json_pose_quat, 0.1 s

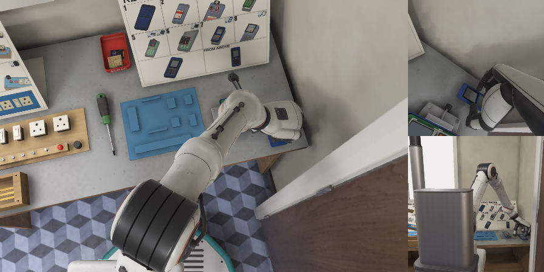R 572 -376 21, 0 0 -100, 21 -98 0, 27, tips 24 33 155, 24 99 157, 9 63 93, -14 60 83, -31 58 75. Camera 230 -174 1054, 29 1 -96, 0 -100 -1
{"arm": {"position": [0.572, -0.376, 0.021], "rotation": [0.000, 0.994, 0.107, -0.001], "gripper": 0.027, "thumb": [0.024, 0.033, 0.155], "index": [0.024, 0.099, 0.157], "middle": [0.009, 0.063, 0.093], "ring": [-0.014, 0.060, 0.083], "little": [-0.031, 0.058, 0.075]}}

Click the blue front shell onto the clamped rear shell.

{"arm": {"position": [0.577, -0.357, 0.051], "rotation": [0.000, 0.994, 0.109, -0.001], "gripper": 0.011, "thumb": [0.024, 0.045, 0.151], "index": [0.025, 0.087, 0.152], "middle": [0.009, 0.063, 0.091], "ring": [-0.015, 0.060, 0.082], "little": [-0.030, 0.059, 0.074]}}
